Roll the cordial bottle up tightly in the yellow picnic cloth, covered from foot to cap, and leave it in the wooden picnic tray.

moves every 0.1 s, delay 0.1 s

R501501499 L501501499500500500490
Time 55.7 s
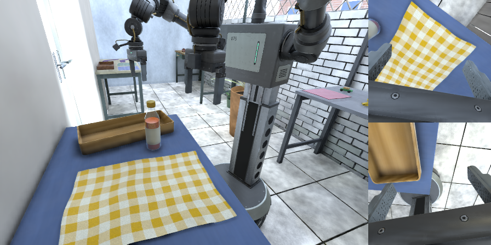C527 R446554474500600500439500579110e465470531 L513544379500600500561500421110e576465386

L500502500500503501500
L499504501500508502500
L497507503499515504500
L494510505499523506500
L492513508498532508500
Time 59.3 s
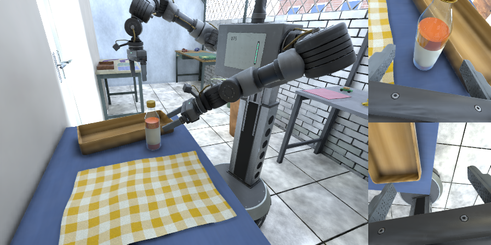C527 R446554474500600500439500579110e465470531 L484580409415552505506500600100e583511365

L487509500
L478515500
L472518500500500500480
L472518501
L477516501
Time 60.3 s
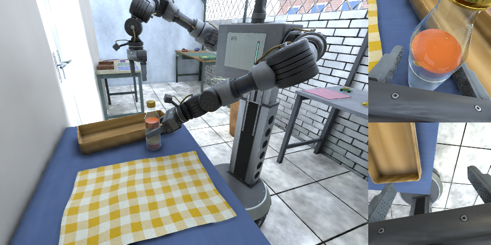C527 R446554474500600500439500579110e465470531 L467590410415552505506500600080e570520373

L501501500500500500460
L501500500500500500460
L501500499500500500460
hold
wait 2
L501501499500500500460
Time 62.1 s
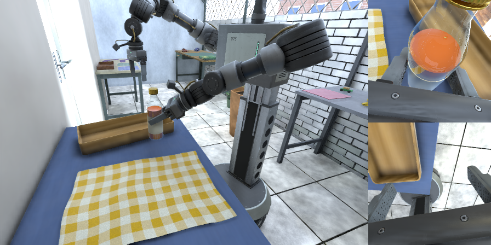C527 R446554474500600500439500579110e465470531 L470575410415553505506500600057e573509371

L505478499
L503488499
hold
hold
hold
hold
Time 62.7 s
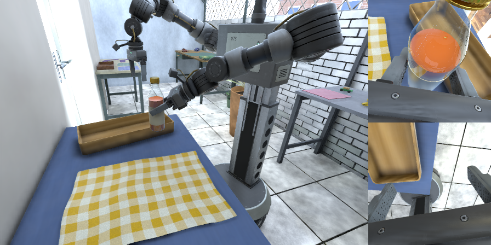C527 R446554474500600500439500579110e465470531 L472568410415553505506500600057e576502370

hold
R501500500 L502500500
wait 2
L502499499
B501500503
B504500512
B507500524
R501501497 B511500536
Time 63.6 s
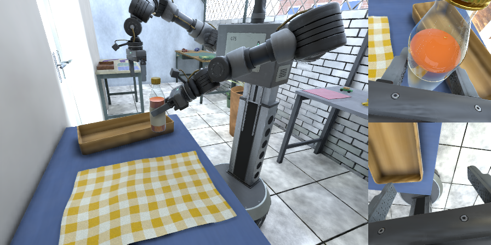C527 R446553470500600500437500578110e464470529 L474567407415553503504501600057e578502369

R502501496 L502501496 B515501546
B518501556
R502501497 L503500497 B519501563
B521501568
L503499500 B523502573
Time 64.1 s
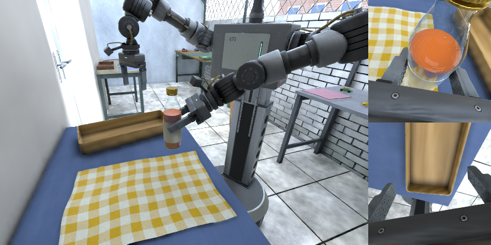C527 R451554433500600500423500563110e457470498 L491568376416553486484500599057e599502362

B524502577
R499502498 B524502578
R498503498 B524502574
B523502572
B521502567
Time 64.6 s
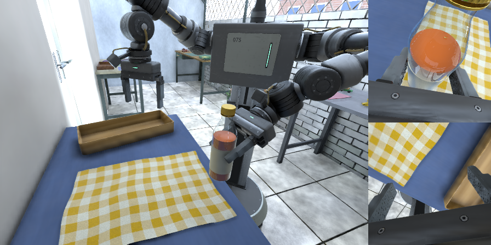C527 R471554384500600500408500538110e458471448 L526568342424553463456500590057e632502358

B519501561
B517501553
R498501501 B514501545
L498500500 B510501534
L498499501 B507501523
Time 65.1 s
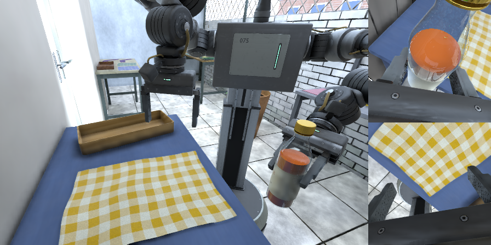C527 R494554354500600500402500518110e468471411 L556568323433553448439500579057e658502362

L498499502 B503500510
R498501502 B503500498
R498501501 L498500501 B507500485
B513500471
R498503497 L497502497 B520500457
